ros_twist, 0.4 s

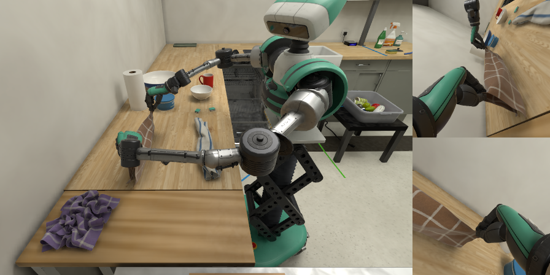R 630 -106 1062, 34 -1 -94, 94 1 34, 0, tips 13 39 125, 19 49 125, 3 49 126, -12 47 122, -28 49 109. L 626 249 1067, 47 -31 -82, 0 93 -36, 0, tips 12 -38 125, 18 -51 125, 5 -48 126, -12 -47 122, -28 -49 109. Base. Camera 337 856 1557, 2 -82 -57, -100 -2 -1

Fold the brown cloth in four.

right_twist: {linear: {x: -0.061, y: -0.001, z: -0.045}, angular: {x: 0.01, y: -0.10, z: 0.00}}
right_gripper: {position: 0.000}
right_thumb: {thumb_x: 0.000, thumb_y: 0.000, thumb_z: 0.000}
right_index: {index_x: 0.000, index_y: 0.000, index_z: 0.000}
right_middle: {middle_x: 0.000, middle_y: 0.000, middle_z: 0.000}
right_ring: {ring_x: 0.000, ring_y: 0.000, ring_z: 0.000}
right_little: {little_x: 0.000, little_y: 0.000, little_z: 0.000}
left_twist: {linear: {x: -0.063, y: -0.003, z: -0.044}, angular: {x: 0.03, y: -0.08, z: 0.03}}
left_gripper: {position: 0.000}
left_thumb: {thumb_x: 0.000, thumb_y: 0.000, thumb_z: 0.000}
left_index: {index_x: 0.000, index_y: 0.000, index_z: 0.000}
left_middle: {middle_x: 0.000, middle_y: 0.000, middle_z: 0.000}
left_ring: {ring_x: 0.000, ring_y: 0.000, ring_z: 0.000}
left_little: {little_x: 0.000, little_y: 0.000, little_z: 0.000}
cmd_vel: {linear: {x: 0.000, y: 0.000}, angular: {z: 0.000}}
